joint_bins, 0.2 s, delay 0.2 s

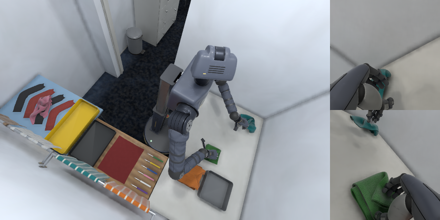R joints 29 38 -82 89 -8 -28 64, 446 -103 815, 12 8 -99, 83 53 15, 44, tips 15 17 124, 21 77 125, 4 77 125, -12 77 121, -28 79 109. L joints 21 31 -50 87 -15 -59 79, 574 232 887, 24 8 -97, -92 -31 -26, 28, tips 15 -25 125, 21 -69 125, 4 -68 125, -12 -68 122, -27 -71 109. Torso joints 889. Base. Camera 48 -497 2085, -10 38 -92, 85 51 12

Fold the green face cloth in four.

126 127 130 128 125 129 129 91 128 130 128 128 126 128 128 126 128 128 126 128 128 126 128 128 128 128 128 128 128 128 75 128 128 128 128 128 128 128 128 128 128 128 128 128 128 128 128 128 128 128
